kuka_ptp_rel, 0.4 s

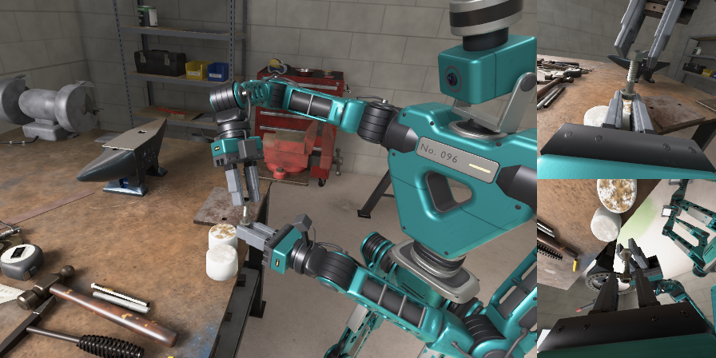R joints 100 65 -90 105 -62 76 122, 442 -217 176, 6 50 -86, -99 -9 -12, 31. L joints 23 -2 -49 93 -127 22 -36, 444 -213 100, 42 -91 3, -91 -42 -3, 17. Torso joints 196. Camera 737 263 518, -52 -72 -46, -83 56 6

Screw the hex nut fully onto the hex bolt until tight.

R: PTP_REL {A1 4.64, A2 -7.43, A3 -2.16, A4 0.13, A5 -8.52, A6 9.55, A7 5.46}
L: GRIP(0.0)
